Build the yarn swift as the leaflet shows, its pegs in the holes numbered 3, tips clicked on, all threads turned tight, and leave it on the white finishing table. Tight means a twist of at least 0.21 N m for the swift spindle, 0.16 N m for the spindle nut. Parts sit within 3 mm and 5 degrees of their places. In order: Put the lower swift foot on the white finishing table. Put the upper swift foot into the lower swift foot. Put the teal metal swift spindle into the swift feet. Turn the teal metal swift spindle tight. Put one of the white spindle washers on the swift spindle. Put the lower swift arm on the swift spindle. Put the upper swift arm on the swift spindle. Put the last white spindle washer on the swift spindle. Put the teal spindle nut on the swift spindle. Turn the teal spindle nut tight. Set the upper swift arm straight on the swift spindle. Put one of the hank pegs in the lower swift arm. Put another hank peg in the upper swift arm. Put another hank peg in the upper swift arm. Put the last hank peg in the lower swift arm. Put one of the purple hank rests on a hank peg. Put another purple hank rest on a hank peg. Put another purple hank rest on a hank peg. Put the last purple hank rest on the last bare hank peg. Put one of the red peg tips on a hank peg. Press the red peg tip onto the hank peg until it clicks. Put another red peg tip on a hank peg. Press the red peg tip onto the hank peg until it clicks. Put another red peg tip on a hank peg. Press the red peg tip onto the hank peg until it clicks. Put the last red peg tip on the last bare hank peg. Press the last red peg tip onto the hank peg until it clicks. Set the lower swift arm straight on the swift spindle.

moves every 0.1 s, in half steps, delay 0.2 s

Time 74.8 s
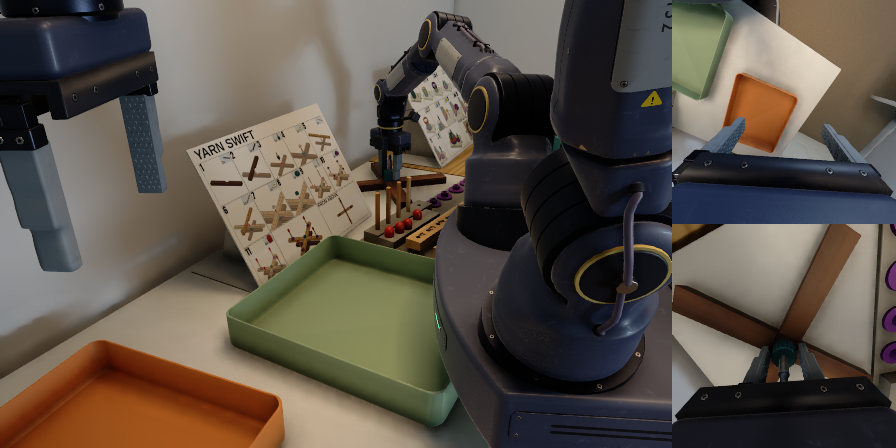C525 R529627600500600499574500433040e550530536 L458536334500600500488500401110e535470326

R502496499501396502460
R502498499501434502500
R502498499500474500500
hold
R500498497
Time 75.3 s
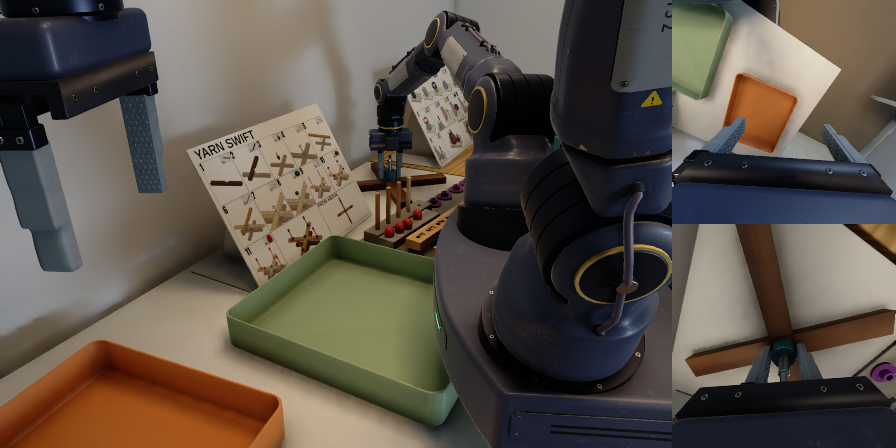C525 R529627600500600500600500505032e554530536 L458536334500600500488500401110e535470326

hold
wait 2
R500498497500546500500
R500500497500590500500
R500500497500610500500
R500500497500608500500
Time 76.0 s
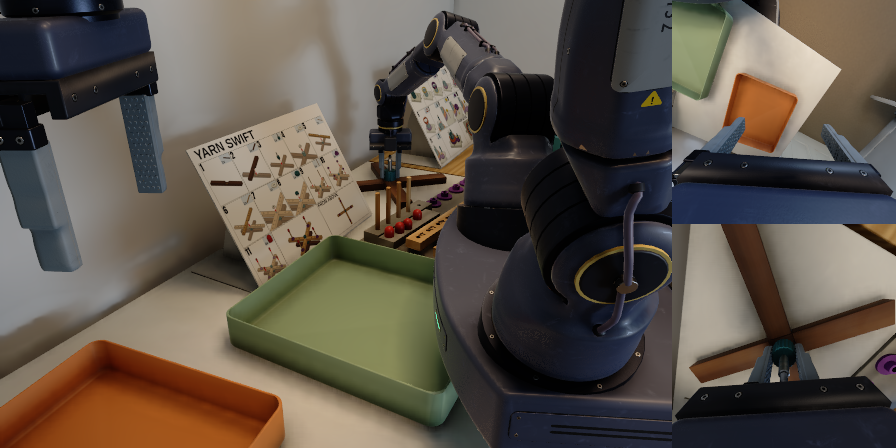C525 R529627600500600500596500473031e553530536 L458536334500600500488500401110e535470326

R500500497500612500500
R502500496500612500500
R502500496499610498500
R502500499497610500500
R502500499498610501500
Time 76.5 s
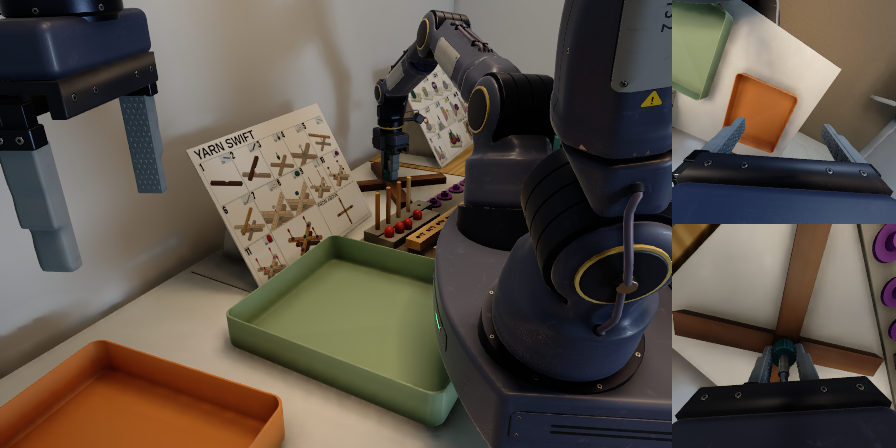C525 R529627600500600500539500408031e549529535 L458536334500600500488500401110e535470326

R502500499498612501500
R502500496498612501500
R502500496498610501500
R500500497497612500500
R502500499498610501500
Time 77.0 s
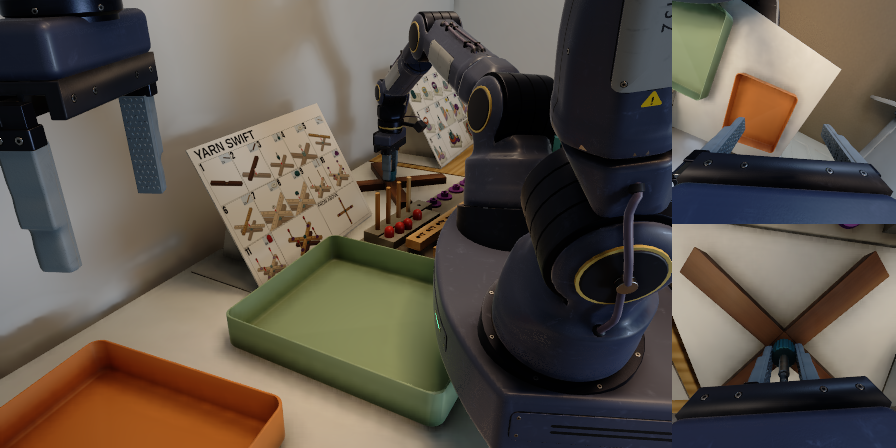C525 R529627600499600500443500418031e545528534 L458536334500600500488500401110e535470326

R502500499498610501500
R503500498500612500500
R502500499500610500500
R502500499500612500500
R502500499500612500500
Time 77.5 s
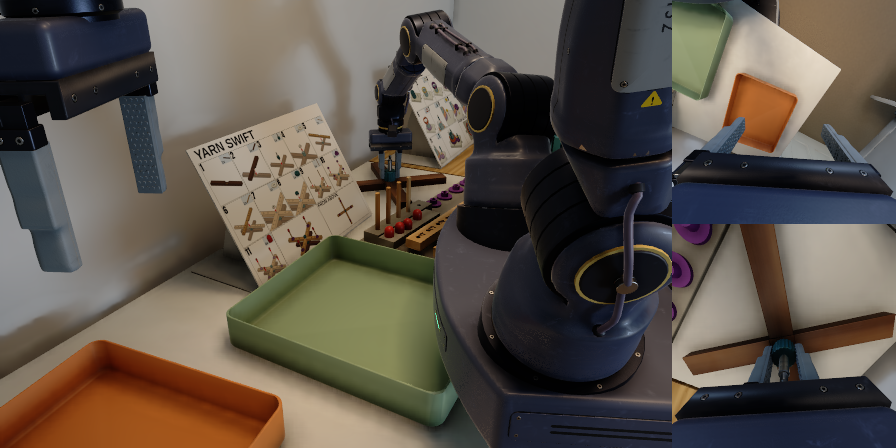C525 R529627600500600500400500504031e541529533 L458536334500600500488500401110e535470326

R502500499500610500500
R502500499500610500500
R502500499500612500500
R502500499500610500500
R503500498500610500500
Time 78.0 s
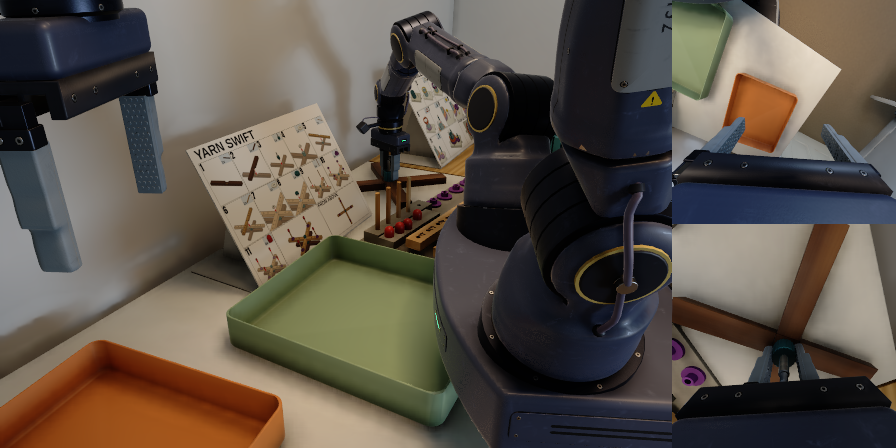C525 R529627600500600500460500592031e535530532 L458536334500600500488500401110e535470326

R503500498500610500500
R502500499500610500500
R502500499500608500500
R502500499500604500510
R502500499500566500509
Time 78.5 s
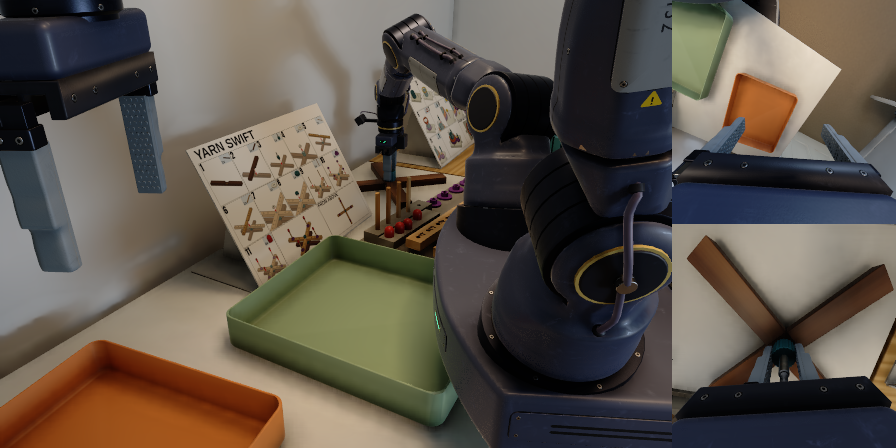C525 R529627600500600500548500588031e532531531 L458536334500600500488500401110e535470326

hold
R502500499500504500500
hold
R503498498
R503498498500492500500
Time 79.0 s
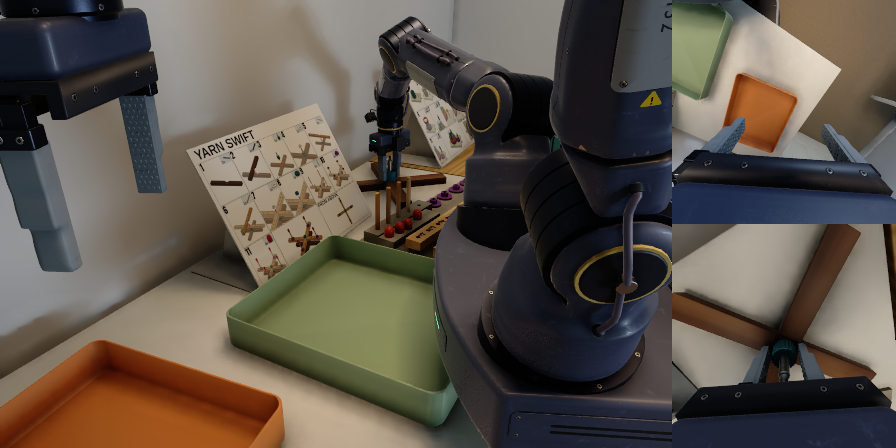C525 R528628600500600500578500563040e530532531 L458536334500600500488500401110e535470326

R502496499501454502500
R502496499501414502500
R502496499500392500500
R502498499500388500500
R502496499501386502500
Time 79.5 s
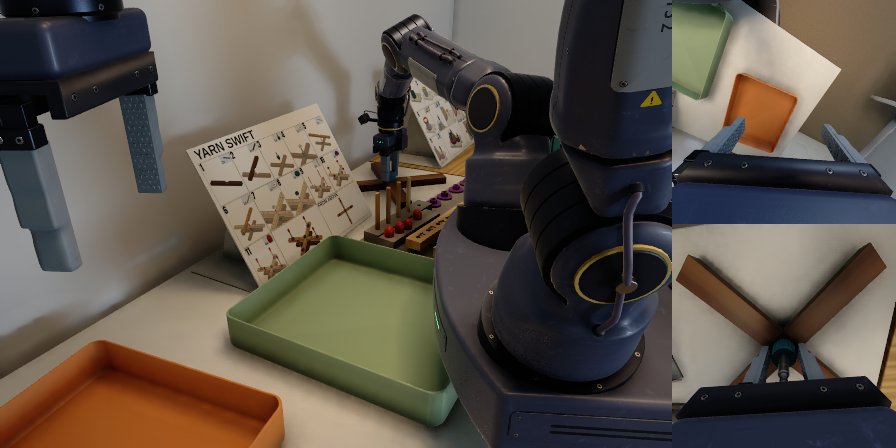C525 R529628600500600500546500589040e532531531 L458536334500600500488500401110e535470326

R503498498501388502500
R500498497500386500500
R500498497500388500500
R502496499500388500500
R502496499501388502500
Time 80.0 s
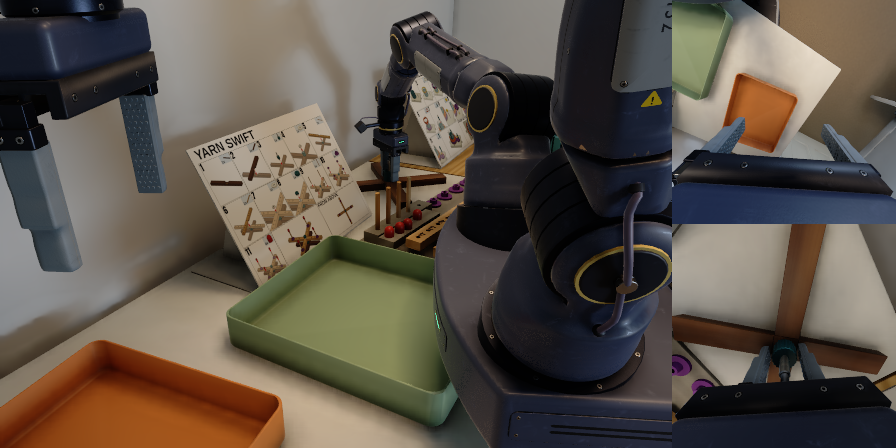C525 R529628600500600500447500585040e536530532 L458536334500600500488500401110e535470326

R502496499501388502500
R502498499500390500500
R500498497500386500500
R502498496500388500500
R502498496501388502500
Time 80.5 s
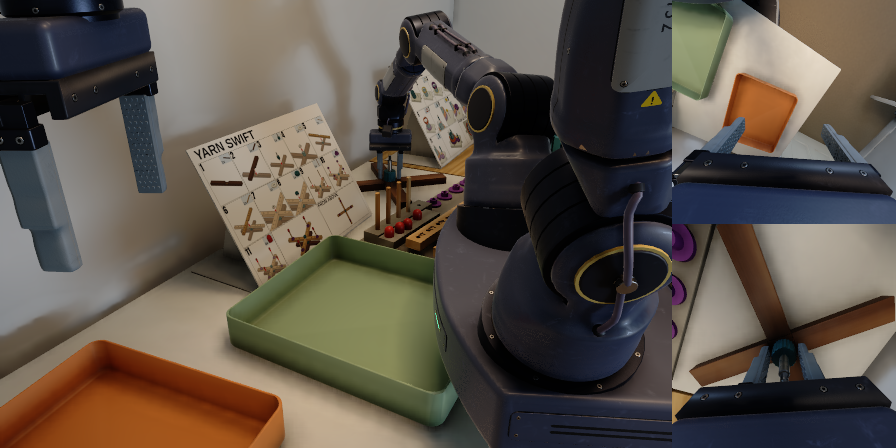C525 R528627600499600500400499500040e540529533 L458536334500600500488500401110e535470326

R502498499501388502500
R502496499502388499500
R502496499502386499500
R500498497500386500500
R502498499500394500460
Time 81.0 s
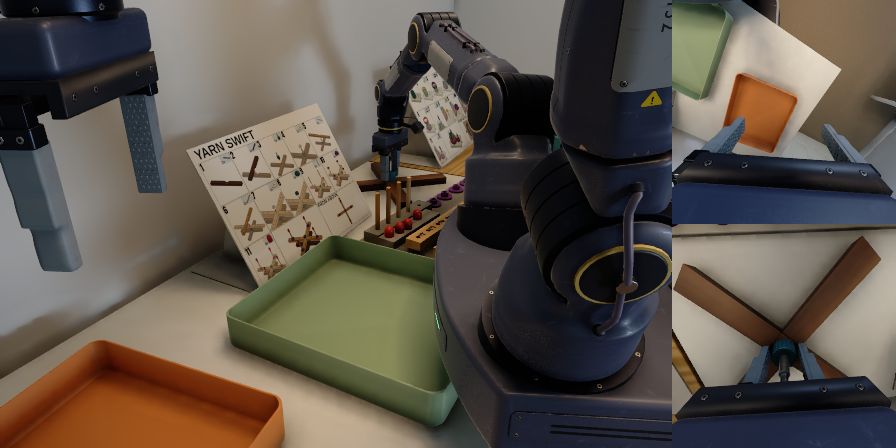C525 R528627600500600500448500415040e545529534 L458536334500600500488500401110e535470326

R502498499500432500500
hold
hold
R500498497501500502500
hold
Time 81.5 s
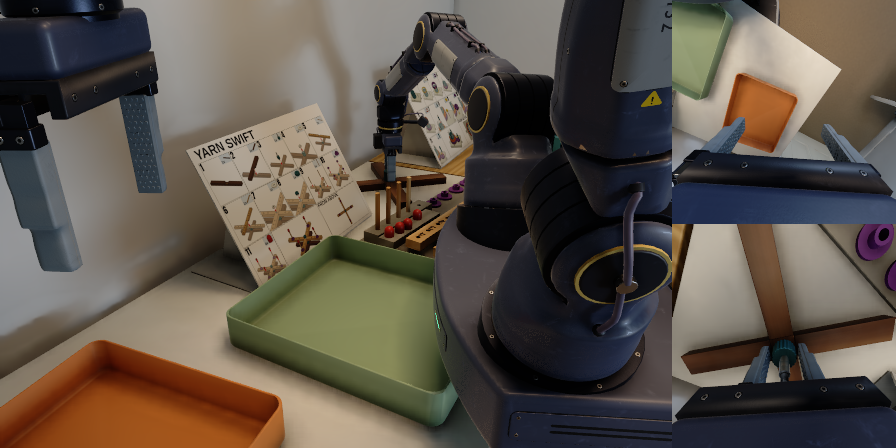C525 R529627600500600499506499400033e548529535 L458536334500600500488500401110e535470326

hold
hold
R500498497500544500500
R502498499500590500500
R502498499500610500500
R502498499500608500500
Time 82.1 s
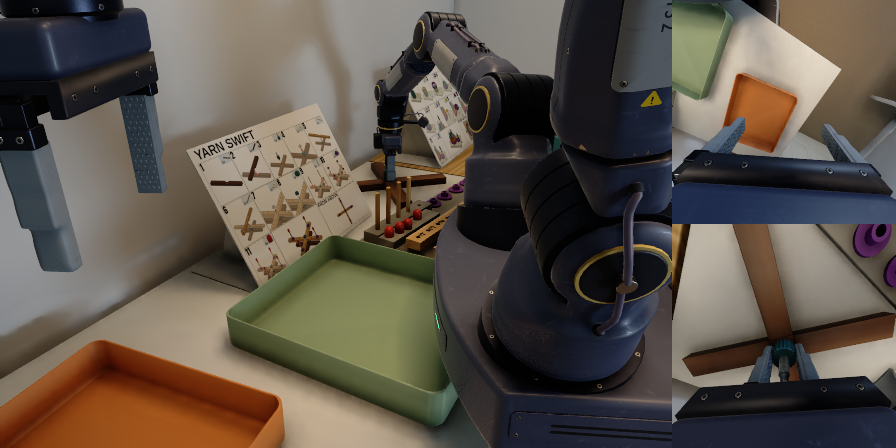C525 R529627600500600500485500401031e546529535 L458536334500600500488500401110e535470326

R502498499500608500500
R502498499500610500500
R502498499500612500500
R502498499500610500500
R502498499500610500500
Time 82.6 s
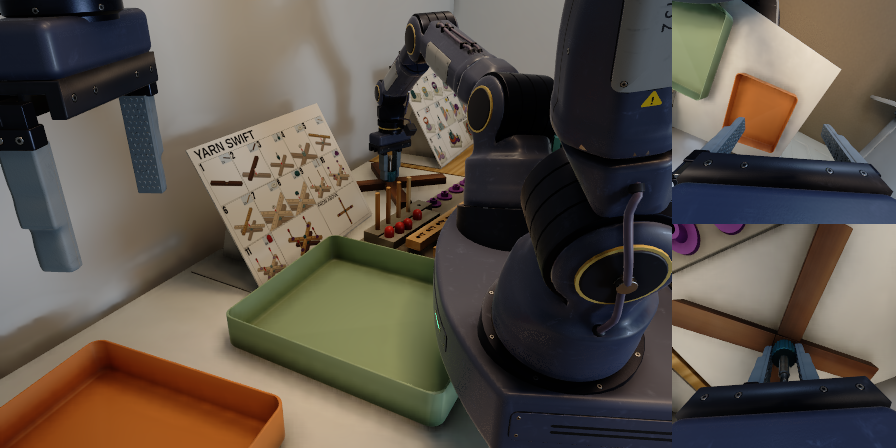C525 R528627600499600500413500451031e543529534 L458536334500600500488500401110e535470326

R502498499500612500500
R503498498500610500500
R503498498500608500500
R503498498500610500500
R503498498500608500500
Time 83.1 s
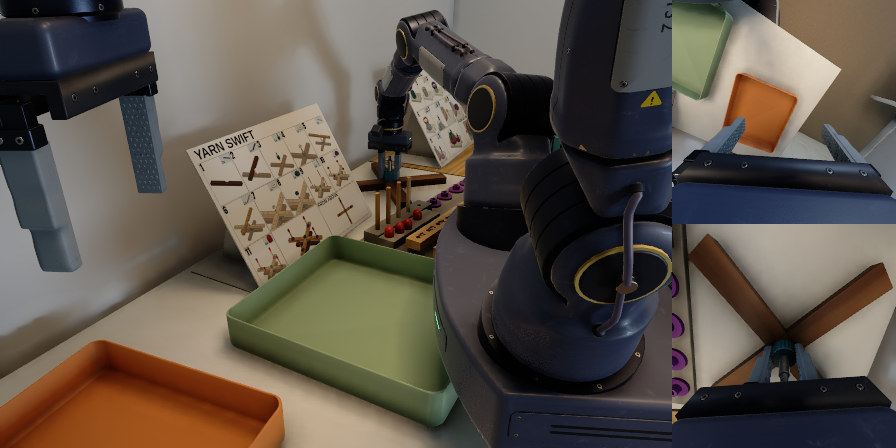C525 R528627600500600501412499548031e538529533 L458536334500600500488500401110e535470326

R502502499500604500500
R502504499500596500500
R502506499500580500500
R502506499500564500500
R500506497498548501500
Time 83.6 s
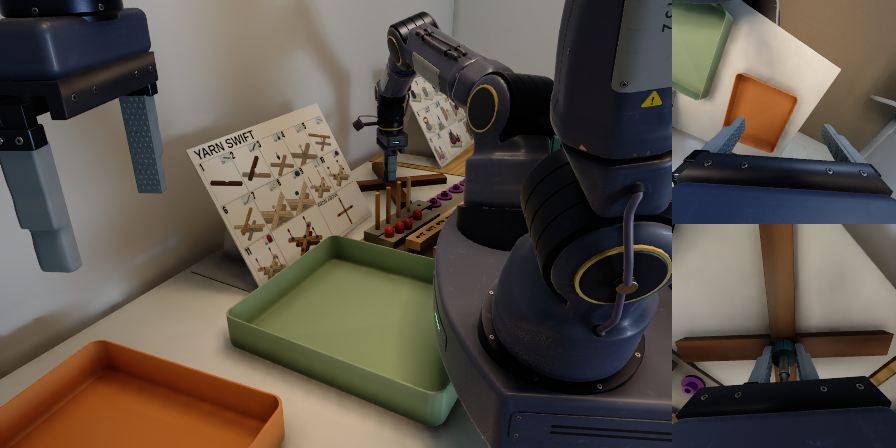C525 R529627600500600501488499599031e534530532 L458536334500600500488500401110e535469326

R500506497498534501500
R502506496500520500500
hold
hold
hold
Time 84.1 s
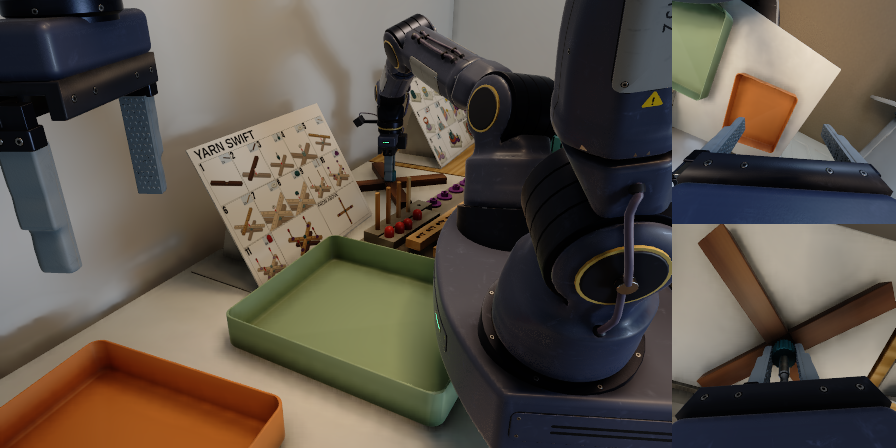C525 R529627600500600500526499597031e533531531 L458536334500600500488500401110e535470326

hold
hold
hold
R502506499500512500500
R502506499500520500500
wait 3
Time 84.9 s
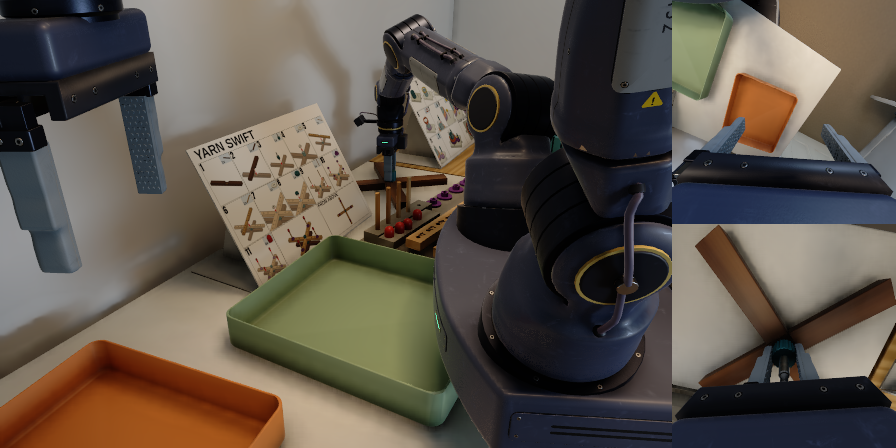C525 R529627600501600500535500594031e532532531 L458536334500600500488500401110e535470326

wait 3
R502502496
R502498496
R500498497500484500500
R500498497500470500511
R502498499501476502500
hold
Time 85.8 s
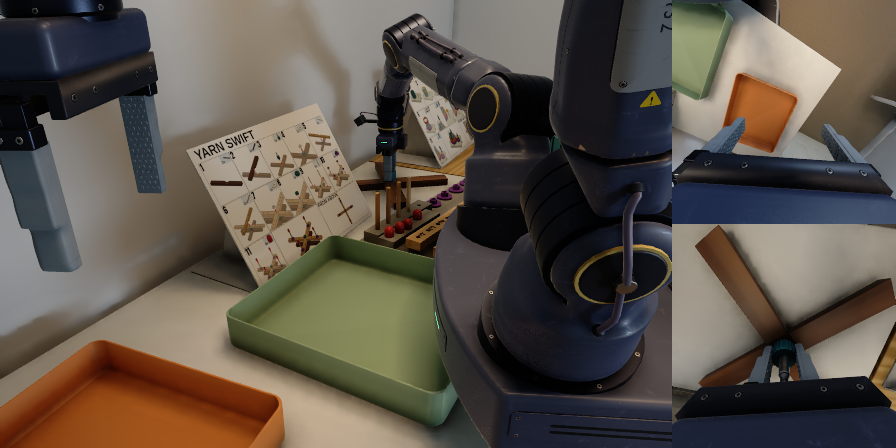C525 R529627600501600500532500595031e532531531 L458536334500600500488500401110e535470326

hold
R503498498500500500500
hold
hold
hold
hold
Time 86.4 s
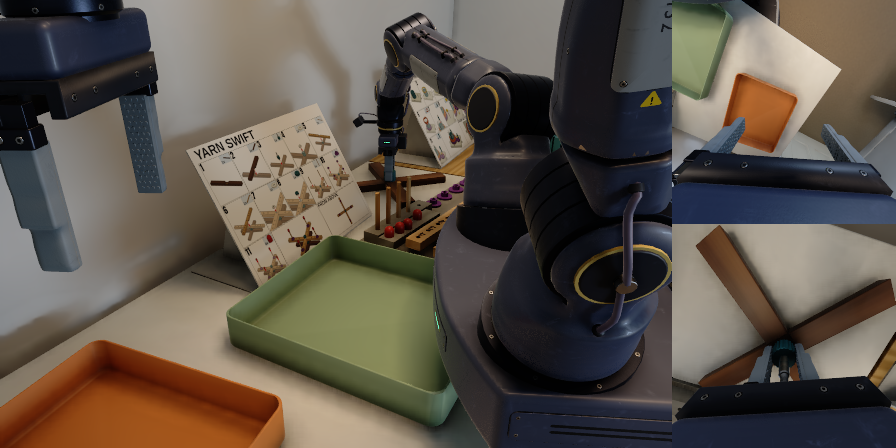C525 R528627600500600500522500598032e533531531 L458536334500600500488500401110e535470326

R500498500
hold
hold
hold
hold
